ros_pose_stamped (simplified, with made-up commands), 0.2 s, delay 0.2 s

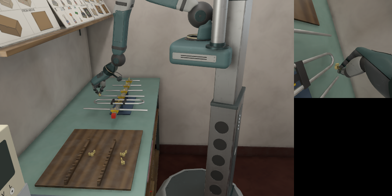R 588 125 125, 27 -29 -92, 75 67 1, 0, tips 15 42 124, 16 54 125, 7 44 63. Base. Camera -258 1147 623, 43 -82 -39, -89 -46 -3
pose: {position: {x: 0.5883, y: 0.1252, z: 0.1254}, orientation: {x: 0.400, y: 0.894, z: -0.081, w: 0.187}}
gripper: {position: 0.0000}
thumb: {thumb_x: 0.0146, thumb_y: 0.0415, thumb_z: 0.1241}
index: {index_x: 0.0162, index_y: 0.0541, index_z: 0.1255}
middle: {middle_x: 0.0066, middle_y: 0.0442, middle_z: 0.0631}
base: {forward: 0.0000, left: 0.0000, turn_left: 0.000}

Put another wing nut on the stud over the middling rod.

pose: {position: {x: 0.5527, y: 0.0083, z: 0.1269}, orientation: {x: 0.490, y: 0.847, z: -0.103, w: 0.179}}
thumb: {thumb_x: 0.0169, thumb_y: 0.0540, thumb_z: 0.1193}
index: {index_x: 0.0182, index_y: 0.0402, index_z: 0.1196}
middle: {middle_x: 0.0066, middle_y: 0.0442, middle_z: 0.0629}
base: {forward: 0.0001, left: 0.0000, turn_left: 0.000}
